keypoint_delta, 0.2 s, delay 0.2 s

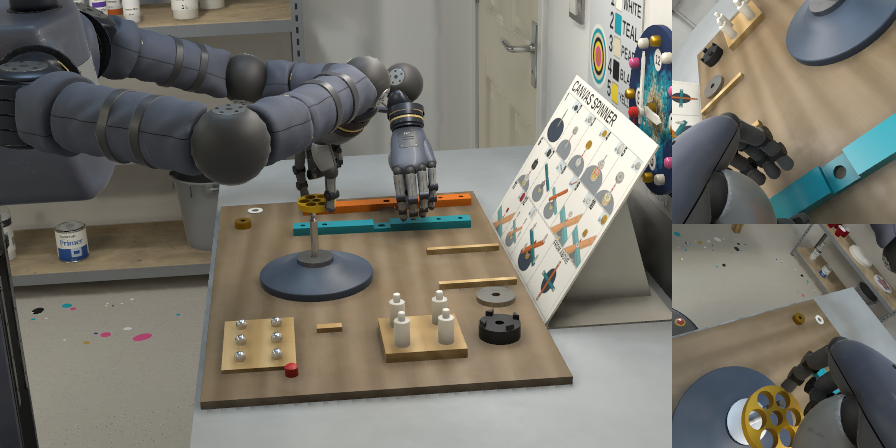R -55 563 1609, -5 100 -2, -55 -1 83, 37, tips 15 9 124, 15 79 125, 7 45 63, -11 43 56, -22 42 51. L 92 669 1838, 4 100 0, -2 0 100, 40, tips 15 -19 124, 21 -74 126, 4 -74 125, -12 -75 122, -27 -77 109. Base. Camera 1569, -2 35 94, 100 4 0

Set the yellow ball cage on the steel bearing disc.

R496506521492500513508500486t500513499i501488498m500500500r500500500l500500500 L500500500500499504500499495t500500500i500499500m500500500r500500500l500500500 B500500500
